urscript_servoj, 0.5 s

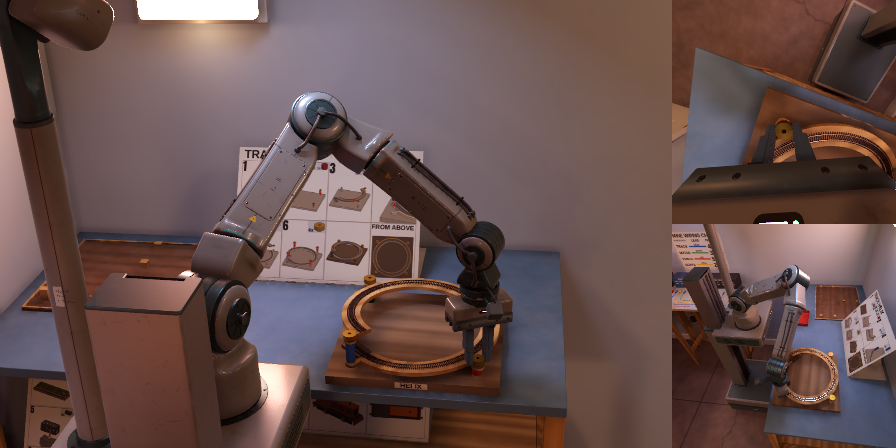R joints 15 56 -58 109 61 53 50, 324 -405 60, 0 1 -100, -44 90 1, 23. Torso joints 592. Base. Camera -1141 -486 1039, 88 20 -44, 20 -98 -5
servoj([0.2683, 0.9736, -1.0051, 1.9060, 1.0609, 0.9274, 0.8662])
rq_move(202)
set_torso([0.592])
set_base([0.000, 0.000, 0.0000])

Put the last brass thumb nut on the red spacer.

servoj([0.2038, 1.0917, -1.1406, 1.8960, 1.1864, 1.0567, 1.7979])
rq_move(255)
set_torso([0.593])
